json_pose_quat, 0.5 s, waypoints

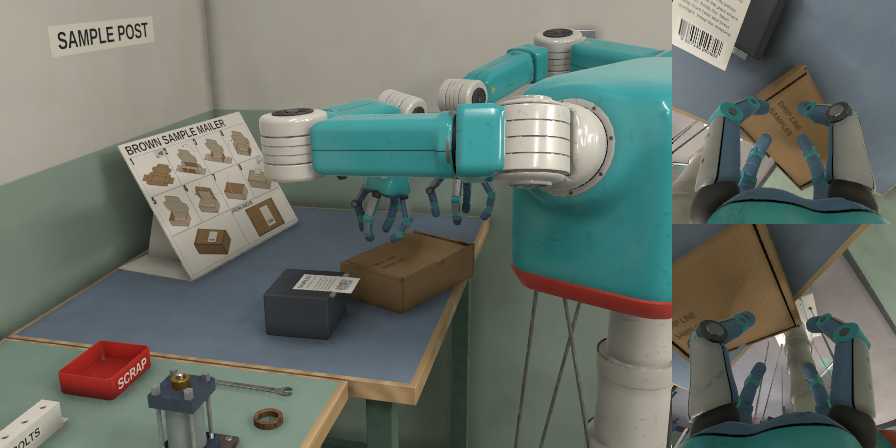R 374 -44 134, -2 1 -100, -91 -42 1, 76, tips 0 -48 124, 40 0 123, 0 42 123, -40 0 123. L 426 132 133, 18 8 -98, 95 25 19, 45, tips 0 28 123, 30 0 123, 0 -30 123, -31 0 123. Base. Camera -445 1093 554, 68 -67 -30, -71 -70 -4
{"right": {"position": [0.374, -0.044, 0.134], "rotation": [0.001, -0.844, 0.537, 0.010], "gripper": 0.076, "thumb": [0.000, -0.048, 0.124], "index": [0.040, 0.000, 0.123], "middle": [0.000, 0.042, 0.123], "ring": [-0.040, 0.000, 0.123]}, "left": {"position": [0.426, 0.132, 0.133], "rotation": [0.049, 0.607, 0.788, 0.086], "gripper": 0.045, "thumb": [0.000, 0.028, 0.123], "index": [0.030, 0.000, 0.123], "middle": [0.000, -0.030, 0.123], "ring": [-0.031, 0.000, 0.123]}, "base": [0.000, 0.000, 0.000]}

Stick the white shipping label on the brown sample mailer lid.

{"right": {"position": [0.430, -0.047, 0.128], "rotation": [0.038, -0.605, 0.791, 0.078], "gripper": 0.042, "thumb": [0.000, -0.027, 0.124], "index": [0.025, 0.000, 0.123], "middle": [0.000, 0.026, 0.123], "ring": [-0.025, 0.000, 0.123]}, "left": {"position": [0.367, 0.179, 0.130], "rotation": [0.043, 0.731, 0.636, 0.244], "gripper": 0.042, "index": [0.028, 0.000, 0.123], "middle": [0.000, -0.028, 0.123], "ring": [-0.028, 0.000, 0.123]}}
